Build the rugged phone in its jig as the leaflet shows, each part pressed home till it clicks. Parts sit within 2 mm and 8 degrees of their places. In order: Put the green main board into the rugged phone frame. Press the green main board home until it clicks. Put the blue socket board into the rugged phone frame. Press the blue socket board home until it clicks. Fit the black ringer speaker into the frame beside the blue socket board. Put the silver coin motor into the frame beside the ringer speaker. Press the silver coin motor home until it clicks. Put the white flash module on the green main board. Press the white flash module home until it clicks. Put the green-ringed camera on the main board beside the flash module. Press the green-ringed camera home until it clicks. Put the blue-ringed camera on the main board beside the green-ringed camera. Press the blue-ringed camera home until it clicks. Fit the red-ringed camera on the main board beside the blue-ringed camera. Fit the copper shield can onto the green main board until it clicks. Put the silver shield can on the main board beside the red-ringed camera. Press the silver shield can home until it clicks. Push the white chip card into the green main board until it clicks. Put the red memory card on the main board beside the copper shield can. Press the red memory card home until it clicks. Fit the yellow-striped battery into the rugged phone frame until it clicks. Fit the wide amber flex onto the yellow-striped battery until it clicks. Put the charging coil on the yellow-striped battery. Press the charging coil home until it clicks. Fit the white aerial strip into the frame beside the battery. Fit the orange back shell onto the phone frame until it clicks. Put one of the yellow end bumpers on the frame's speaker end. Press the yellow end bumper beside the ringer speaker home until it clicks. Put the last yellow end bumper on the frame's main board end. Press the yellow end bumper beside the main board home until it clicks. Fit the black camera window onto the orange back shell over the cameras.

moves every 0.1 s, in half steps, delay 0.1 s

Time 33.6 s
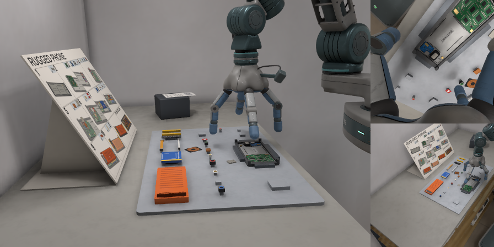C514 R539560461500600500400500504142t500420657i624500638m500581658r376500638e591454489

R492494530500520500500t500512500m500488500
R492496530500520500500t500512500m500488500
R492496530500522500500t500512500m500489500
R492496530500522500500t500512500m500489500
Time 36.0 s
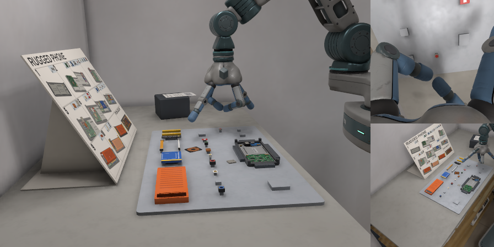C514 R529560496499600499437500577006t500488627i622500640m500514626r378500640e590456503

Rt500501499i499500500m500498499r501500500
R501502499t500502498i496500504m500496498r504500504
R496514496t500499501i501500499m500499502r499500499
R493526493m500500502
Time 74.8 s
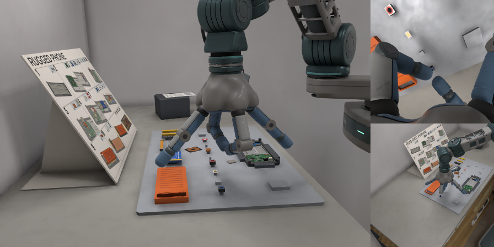C514 R518558395501600499532498405007t500487627i624500638m500513628r375500638e566470449

R473510470501492501500
R489504488
hold
hold
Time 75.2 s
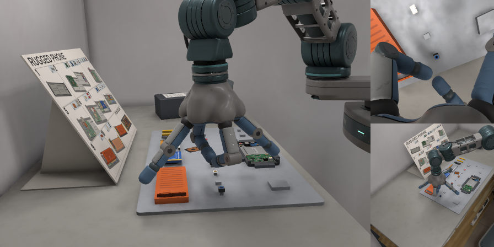C514 R513560389502600501537500407007t500487627i624500638m500513628r375500638e559476439

hold
R506514502
R510526504499498501500
R514532505
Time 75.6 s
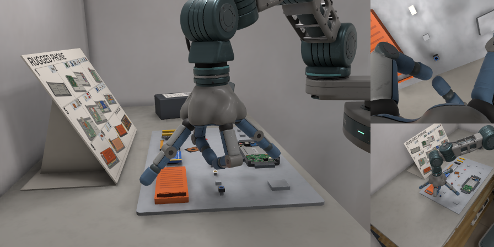C514 R513561389502600500537500407007t500487627i624500638m500513628r375500638e560476440

R514532505500498503500
R510530504500498503500
R504528501
R501524501
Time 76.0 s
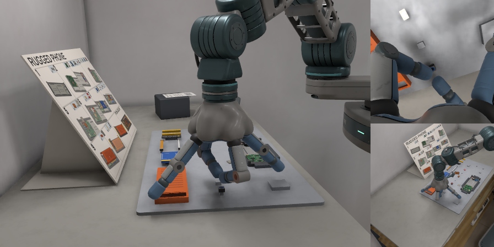C514 R516569390500600500539500408007t500487627i624500638m500513628r375500638e561477440

R500518503
R500510500
R500506500
R500502500
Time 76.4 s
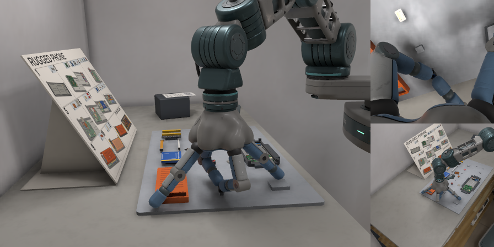C514 R516572390500600500539500408007t500487627i624500638m500513627r375500638e560478439

hold
hold
hold
Rm500501501
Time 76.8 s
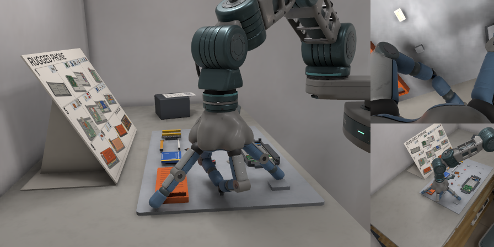C514 R516572390500600500539500408006t500487627i624500638m500512627r375500638e560478439

Rt500505500m500496501
hold
Rt500505500m500495500
Rt500500499m500501500
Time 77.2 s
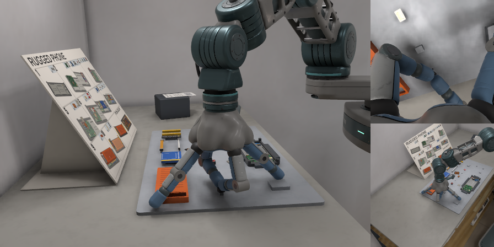C514 R516572390500600500539500408000t500491628i624500638m500509627r375500638e560478439

Rt500502499i498500502m500498499r501500501
Rt500503497i494500506m500496497r505500504
Rt500504497m500495496r507500506
Ri493500506r507500506
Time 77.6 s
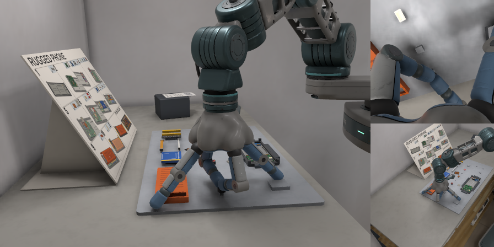C514 R516572390500600500539500408000t500493627i622500640m500508626r378500640e560478439

Ri492500506m500496497r507500505
Ri492500506r507500505
Rr507500505
Ri493500505r507500505
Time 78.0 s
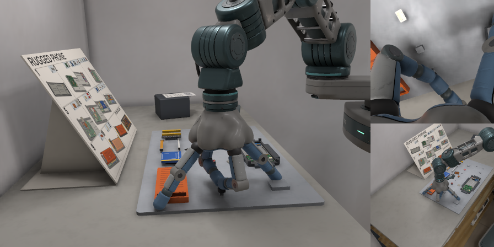C514 R516572390500600500539500408000t500493626i618500643m500507626r383500644e560478440

Ri493500505r507500505
Rr507500505
Rt500501500i493500505m500499500r507500505
Rt500499500m500500499r507500505
Rm500500499r507500505
Rt500500499i493500505m500500499
Rr506500504
Rm500499500r505500504
Rt500501500r505500503
Rr504500503
Rt500502499i494500504m500498499
Rt500502499m500498499
hold
R500500500500500500500i495500504
Ri496500503
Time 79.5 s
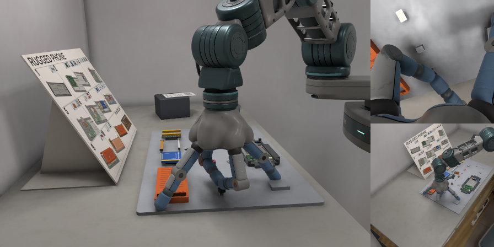C514 R516572390499600500539500408000t500492627i617500644m500508627r384500645e561478440

Rt500501499i495500503m500499499
Ri495500504
R500500500500500500500t500500499i496500503
hold
Ri496500503
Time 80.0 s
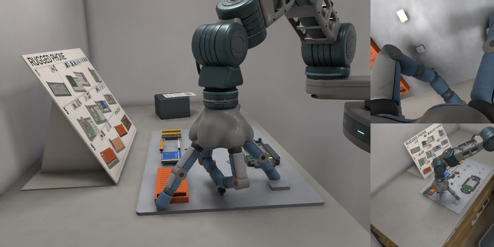C514 R516571390499600500540500408000t500492627i615500645m500508627r386500647e561478440

Ri496500503
Rr502500501
Ri498500502m500500499r501500500
Rt500497500i503500498m500503500r496500497
Rt500494501i505500496m500506501r492500494
Ri504500497m500506501r491500493
Ri507500494r493500494
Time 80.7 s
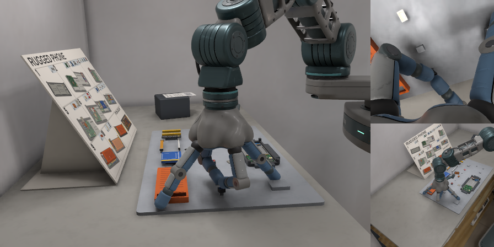C514 R516572390500600500540500408003t500489627i618500644m500511627r383500644e561478440

hold
hold
hold
R500496500
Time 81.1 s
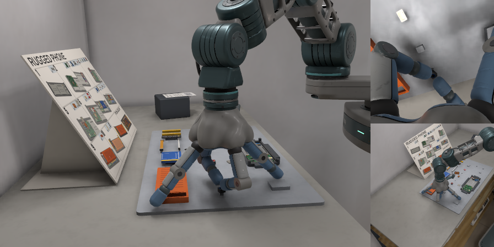C514 R516572390499600500540500408010t500486628i624500639m500515627r376500638e561478440

R499492499500502500500
R499484499
R500474500
R500464500
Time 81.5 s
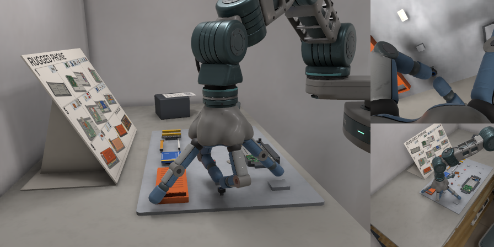C514 R516570390499600500539500408010t500486628i624500638m500515627r376500638e561477440

R500458500
R497464497
R491474495501500499500
R487488494
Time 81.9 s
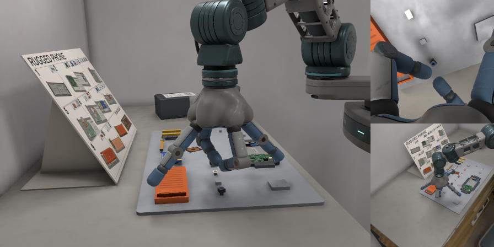C514 R516562390499600500539500408010t500486628i624500638m500515627r376500638e562474441

R484498494
R489502498
R494500498
hold
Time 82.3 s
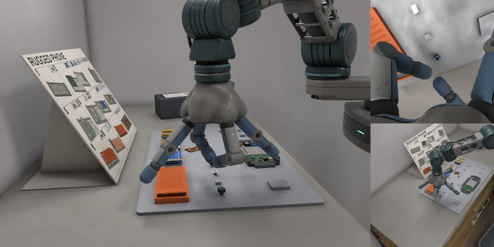C514 R513561389500600500539500408010t500486628i624500638m500515627r376500638e560475439

hold
R501502501t500501500m500499500
R506512502t500501499i499500500m500498499r501500501
R511524502500498500500t500503497i497500503m500496497r505500504
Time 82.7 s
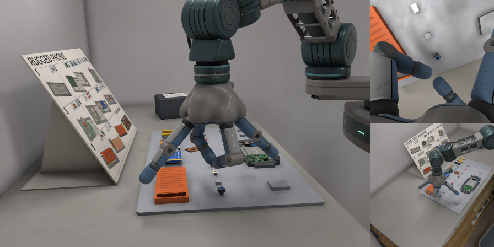C514 R513561389500600500539500408009t500486628i624500638m500514627r376500638e560475439

R514530502500496500500t500501500i500500499m500499500r499500500
R514532502499496501500i501500499r499500499
R510532504t500499501
R504530501
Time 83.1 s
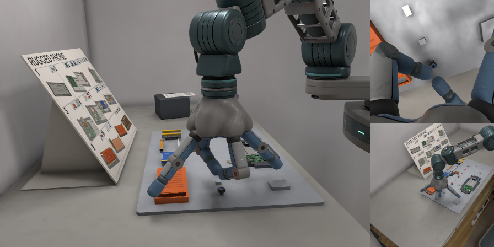C514 R515567389500600500541500409006t500488627i624500639m500512627r377500639e561476439

R501524499
R501516499
R501508501
R500504500
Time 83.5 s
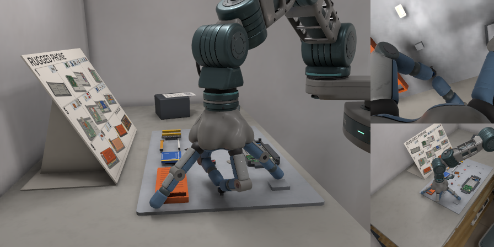C514 R516572389499600500541500409007t500487627i624500638m500513627r376500638e561478439

R500502500
hold
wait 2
Rt500505500m500495500
hold
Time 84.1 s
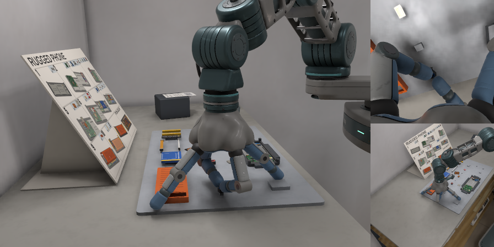C514 R516572389499600500541500409007t500487627i624500638m500513627r376500638e560478439

Rt500505500
Rt500501499m500498498
Rt500501497i497500503m500496495r503500503
R500502500t500502496i494500505m500494493r507500506
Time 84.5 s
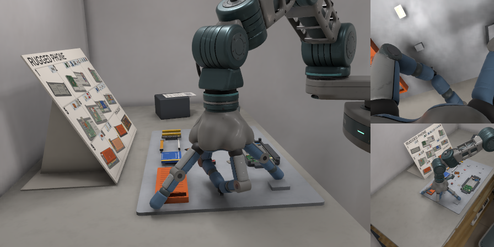C514 R516572389499600500541500409003t500490629i624500638m500511629r376500638e560478439

Rt500503496i493500506
Rt500504497i493500506r507500505
Ri493500505r507500505
Ri493500505r507500505
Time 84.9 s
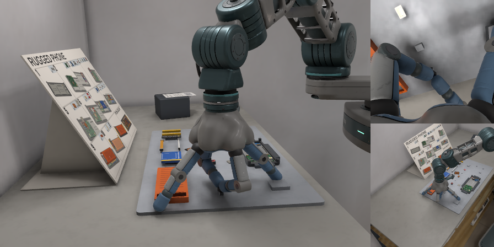C514 R516572390499600500541500409003t500489628i620500641m500511628r382500643e560478439

Ri493500505r507500505
Ri504500497r495500496
Rr495500496
Ri505500496
Ri504500496r495500496
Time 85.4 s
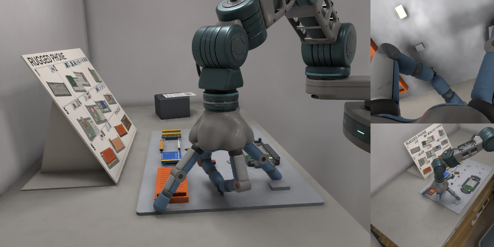C514 R516572389499600500541500409003t500489628i622500640m500511628r381500642e560478439

Ri502500498r495500496
Ri502500498
hold
hold
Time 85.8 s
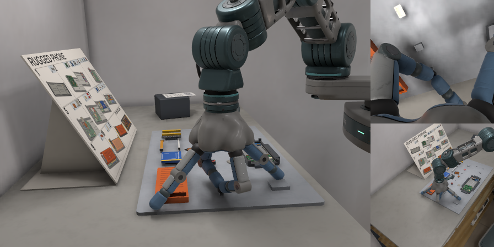C514 R516572389499600500541500409003t500489628i626500636m500511628r375500637e560478439

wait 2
R500490500
R500478500
R500464500
R500456503
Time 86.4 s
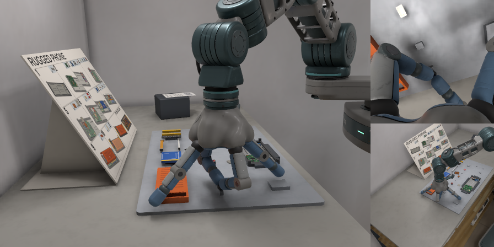C514 R516570389499600500541500409003t500489628i626500636m500511628r375500637e561477439

R510462516500504500500
R522476533501508499500
R540482560501516499500e532470552
R555486583500524500500e546460572
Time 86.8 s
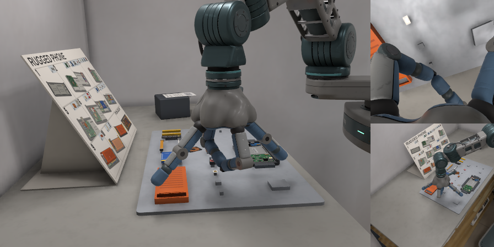C514 R518563393499600500538500408003t500489628i626500636m500511628r375500637e564472443

R563490598499528499500e550452582
R565496598499530499500e555458583
R564504597501528499500
R562508593501526499500
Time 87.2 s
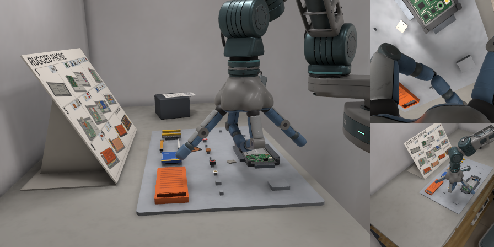C514 R531561412499600499519499402003t500489628i626500636m500511628r375500637e575463460

R547514571500520497500
R530516545500514497500
R514510520
hold
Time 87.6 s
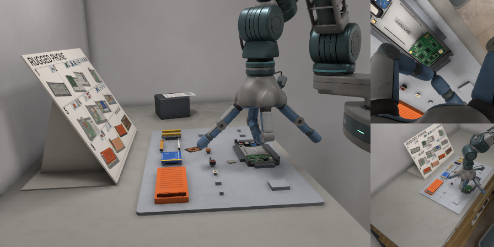C514 R541563427499600499504499400003t500489628i626500636m500511628r375500637e583458471

hold
hold
R499514501502500507500
R499526501501500514500
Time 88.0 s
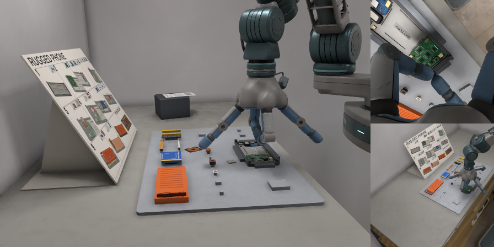C514 R542564428500600499503499400003t500489628i626500636m500511628r375500637e583458471

R501532501502500513500
R499530501501500508500
R499524499
R500516500
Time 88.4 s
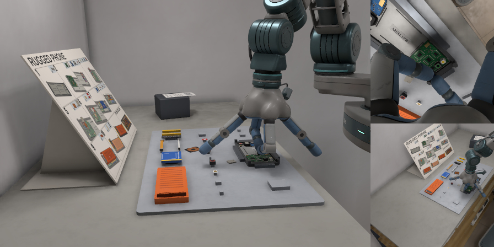C514 R541570428492600500503501400003t500489628i626500636m500511628r375500637e584459469

R501510501
R500506500
hold
hold
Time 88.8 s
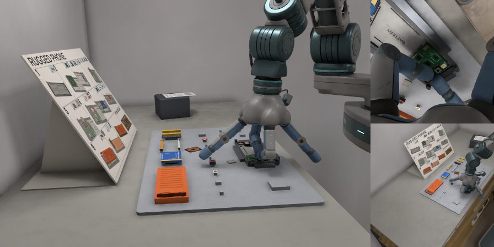C514 R541573428491600500503501400003t500489628i626500636m500511628r375500637e583460468

hold
Rt500502498m500497497r499500499
Rt500500499m500501500r501500500
Rt500498500m500502500r501500500
Rt500496500m500503500r500500501
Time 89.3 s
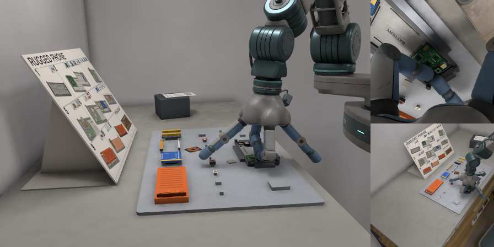C514 R541573428491600500503500400003t500490627i626500636m500511628r375500637e583460468

Rr501500501
Rt500498500i499500501
Rr500500501
Ri498500501
R500498500i499500501
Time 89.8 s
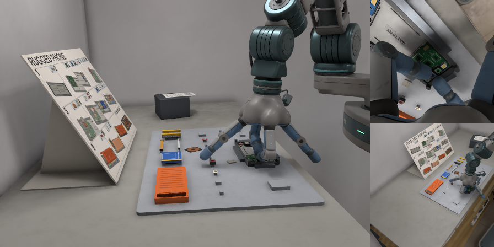C514 R541573428491600500503500400009t500486628i625500637m500514628r376500638e583460468

R500492500
R500490497497500500500m500500499
R501492487490500499500
R499496483486500498500
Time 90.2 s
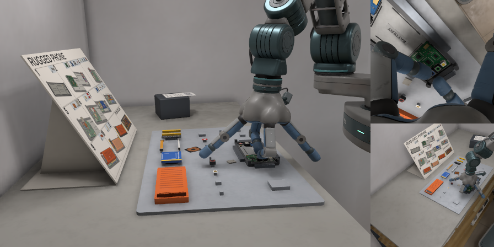C514 R541572428491600500503500400010t500486628i625500637m500514628r376500638e584459468

R499500483487500499500
R499504489490498499500
R501508493494498500500
R499508499
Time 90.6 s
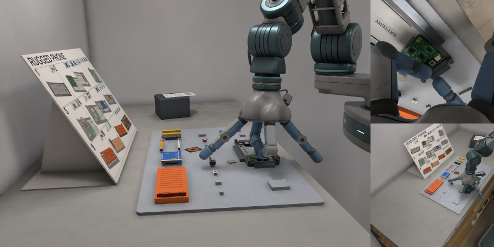C514 R541571424492599491504491400009t500486628i625500638m500514627r376500638e583459470

R500508500
R501510501
R500512500
R500512500t500499502
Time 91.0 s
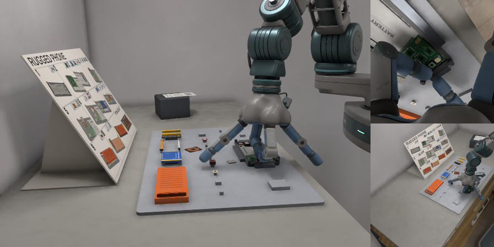C514 R541573424492599490504490401008t500487626i625500638m500514627r376500638e583460470

R501514499
R501514499t500498505
Rt500497506
Rt500496507
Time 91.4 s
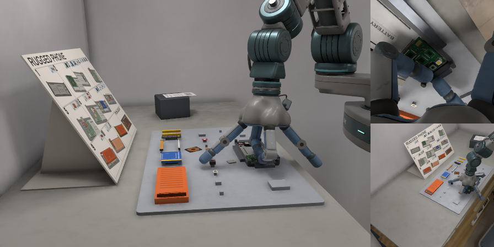C514 R541574424491599490504490401007t500488623i625500638m500514627r376500638e583460470

Rt500495508
Rt500494508
Rt500494509
Rt500493509
R501506499t500493510
R501494499t500492510
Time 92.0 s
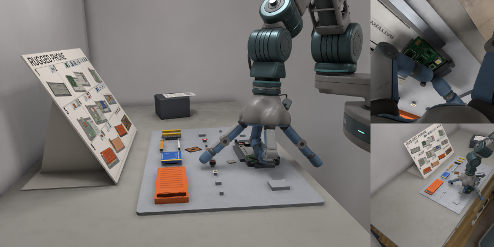C514 R541573424491599490504490401007t500488625i625500638m500514627r376500638e583460470

R500486500501502499500t500492509
R499486501503502497500
R499480501505500494500
R499468499509500492500t500500499
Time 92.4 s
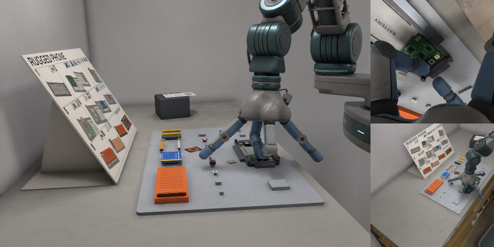C514 R541570424493599491503492400015t500481634i625500638m500514627r376500638e583459470

R500460497512500492500t500505494
R500460497512500492500
R499470499509500492500t500504495
R500486500
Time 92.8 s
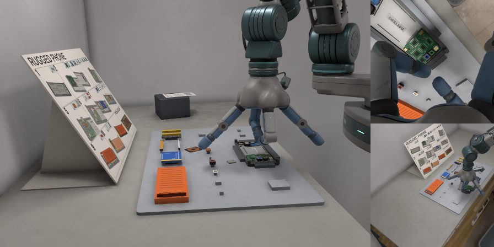C514 R541562424499600499503499400011t500485629i624500638m500514627r376500638e583458469

R500496500
R500500500
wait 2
Rt500500501m500500501
Rt500493511m500508511
Rt500471527m500531528
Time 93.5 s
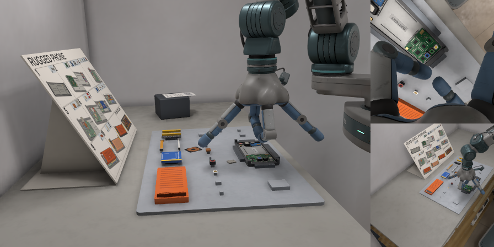C514 R541561424500600500503500400010t500486628i624500638m500514627r376500638e582457469

Rt500443530m500561531
Rt500433518m500565520
Rm500553504
Rt500474497
